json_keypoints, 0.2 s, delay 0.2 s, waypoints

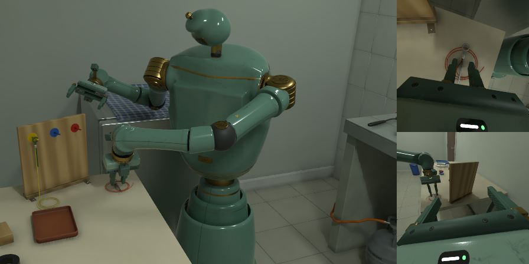R 302 -444 220, 91 40 -13, 42 -84 34, 110. L 463 -178 24, -25 -35 -90, -80 60 -1, 26. Camera 1513 614 703, -84 -40 -36, -45 89 4
{"right": {"points": [192.9, -491.7, 235.4, 274.5, -389.1, 197.4, 329.1, -498.3, 242.0]}, "left": {"points": [493.2, -136.9, 133.0, 445.0, -164.6, 24.1, 481.8, -192.2, 24.6]}}

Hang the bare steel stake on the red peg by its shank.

{"right": {"points": [193.0, -491.8, 235.2, 274.5, -389.1, 197.2, 329.1, -498.2, 242.1]}, "left": {"points": [492.7, -138.7, 126.8, 444.8, -165.6, 17.7, 481.5, -193.2, 18.0]}}
